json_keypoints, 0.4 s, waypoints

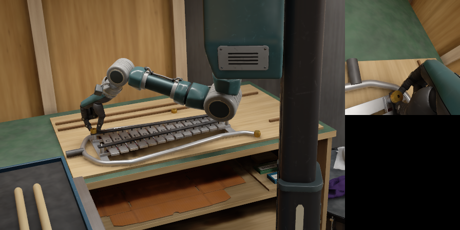R 527 -316 67, 3 -1 -100, 97 -25 3, 3, tips 10 34 123, 15 60 125, 7 45 62, -10 43 56, -22 42 51. Base. Camera -11 1125 692, 18 -91 -37, -98 -17 -5
{"arm": {"points": [523.4, -314.9, 186.7, 515.8, -313.3, 66.4, 538.3, -319.1, 67.1], "thumb": [10.0, 34.4, 123.1], "index": [15.5, 60.1, 125.2], "middle": [6.8, 45.1, 62.3], "ring": [-9.7, 43.2, 55.8], "little": [-21.9, 41.8, 51.0]}, "base": [0.0, 0.0, 0.000]}

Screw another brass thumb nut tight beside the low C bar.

{"arm": {"points": [524.0, -315.1, 186.7, 517.4, -314.7, 66.5, 537.3, -316.6, 67.1], "thumb": [24.6, 56.4, 114.0], "index": [20.5, 37.1, 115.2], "middle": [6.7, 45.2, 62.7], "ring": [-9.9, 42.6, 55.9], "little": [-21.5, 41.4, 51.1]}, "base": [-0.2, 0.0, 0.001]}
